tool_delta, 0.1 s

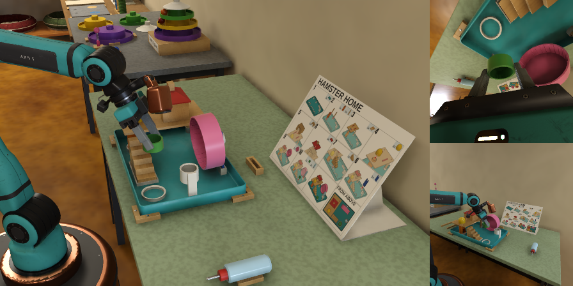R -167 563 1043, 47 88 -7, 16 -1 99, 55. Base. Camera 739, 0 48 88, 100 0 0

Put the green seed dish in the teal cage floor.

R537488561501500501488 B500500500
